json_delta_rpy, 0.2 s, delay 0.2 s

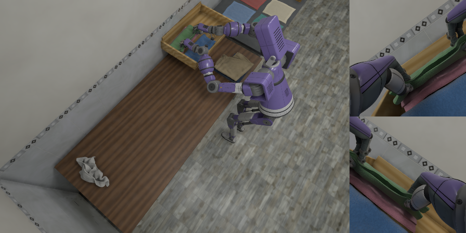R 764 -84 220, 56 12 -82, 80 18 57, 3, tips 12 41 123, 17 58 126, 3 60 125, -12 53 120. L 752 94 222, 58 -3 -82, -81 4 -58, 3, tips 15 -36 125, 21 -54 127, 5 -55 124, -12 -54 120. Base. Camera 52 1148 1583, 24 -33 -91, -79 -62 2

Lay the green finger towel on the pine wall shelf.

{"right": {"grip": 0.40, "thumb": {"thumb_x": -0.9, "thumb_y": -29.4, "thumb_z": 4.9}, "index": {"index_x": 0.4, "index_y": 21.2, "index_z": 2.5}, "middle": {"middle_x": 0.0, "middle_y": 12.5, "middle_z": 1.6}, "ring": {"ring_x": 0.0, "ring_y": 9.9, "ring_z": -0.3}}, "left": {"grip": 0.38, "thumb": {"thumb_x": -0.9, "thumb_y": 28.8, "thumb_z": 5.1}, "index": {"index_x": 0.5, "index_y": -24.8, "index_z": 2.7}, "middle": {"middle_x": 0.0, "middle_y": -11.6, "middle_z": 1.2}, "ring": {"ring_x": 0.0, "ring_y": -9.4, "ring_z": 0.7}}}
